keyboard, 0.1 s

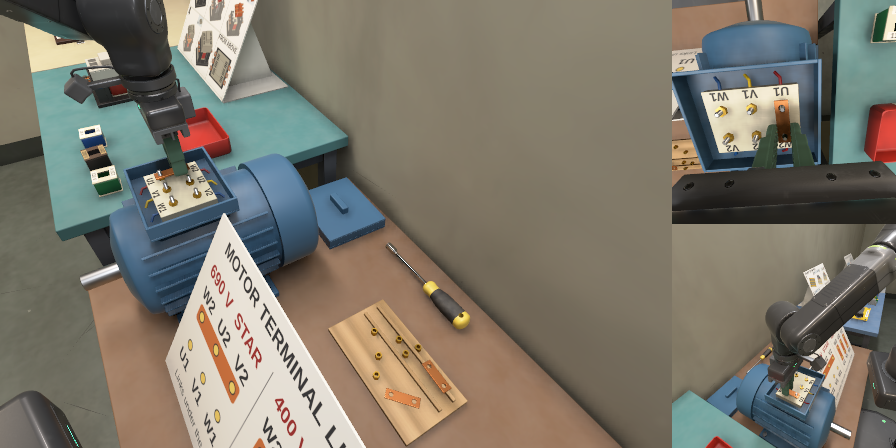R -249 377 521, 0 100 0, -52 0 85, 15. Base. Camera 629, 1 70 71, 100 -1 0

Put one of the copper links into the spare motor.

> z15
